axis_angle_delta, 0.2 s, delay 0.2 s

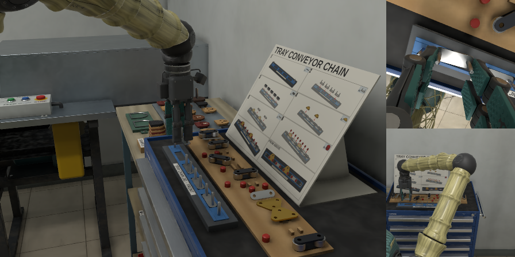R 686 -6 1043, 0 0 -100, 20 -98 0, 42. Camera 568 -935 1400, 15 92 -35, 99 -17 -1

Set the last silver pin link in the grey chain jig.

position: -1.3 -1.3 -2.5; rotation: -0.03 0.02 -1.00 4.1; gripper: 3.3
